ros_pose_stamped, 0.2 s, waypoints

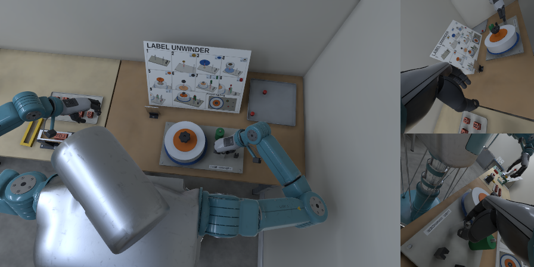R 299 -256 79, 0 -2 -100, -10 99 -2, 11, tips 15 28 124, 15 62 125, 7 45 63. L 356 257 203, 0 0 -100, -67 75 0, 43, tips 15 -18 124, 21 -76 126, 4 -75 126. Base. Camera 34 -185 1077, 32 3 -95, 10 -100 0
right_pose: {position: {x: 0.2991, y: -0.2561, z: 0.0786}, orientation: {x: 0.052, y: -0.999, z: 0.008, w: 0.003}}
right_gripper: {position: 0.0108}
right_thumb: {thumb_x: 0.0151, thumb_y: 0.0280, thumb_z: 0.1243}
right_index: {index_x: 0.0154, index_y: 0.0624, index_z: 0.1254}
right_middle: {middle_x: 0.0067, middle_y: 0.0451, middle_z: 0.0626}
left_pose: {position: {x: 0.3560, y: 0.2566, z: 0.2029}, orientation: {x: -0.357, y: 0.934, z: 0.001, w: 0.002}}
left_gripper: {position: 0.0428}
left_thumb: {thumb_x: 0.0148, thumb_y: -0.0178, thumb_z: 0.1244}
left_index: {index_x: 0.0212, index_y: -0.0758, index_z: 0.1255}
left_middle: {middle_x: 0.0038, middle_y: -0.0754, middle_z: 0.1259}
base: {forward: 0.0000, left: 0.0000, turn_left: 0.000}

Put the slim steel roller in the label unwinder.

right_pose: {position: {x: 0.3012, y: -0.2569, z: 0.1036}, orientation: {x: 0.043, y: -0.999, z: 0.008, w: 0.003}}
right_gripper: {position: 0.0172}
right_thumb: {thumb_x: 0.0151, thumb_y: 0.0220, thumb_z: 0.1243}
right_index: {index_x: 0.0154, index_y: 0.0694, index_z: 0.1254}
right_middle: {middle_x: 0.0067, middle_y: 0.0452, middle_z: 0.0646}
left_gripper: {position: 0.0423}
left_thumb: {thumb_x: 0.0149, thumb_y: -0.0178, thumb_z: 0.1244}
left_index: {index_x: 0.0210, index_y: -0.0753, index_z: 0.1255}
left_middle: {middle_x: 0.0038, middle_y: -0.0755, middle_z: 0.1258}
base: {forward: 0.0001, left: -0.0001, turn_left: 0.000}
